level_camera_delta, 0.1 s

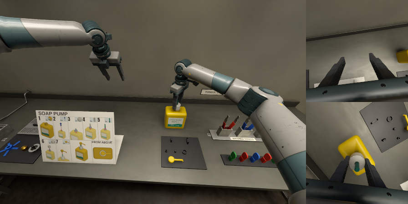R 156 489 570, 0 100 0, -68 0 -73, 46. L -215 305 599, 2 91 42, 100 0 -5, 75. Base. Camera 682, 0 63 78, 100 0 0

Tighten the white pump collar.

R500500500500543500493 L500500500500500500500 B500500500
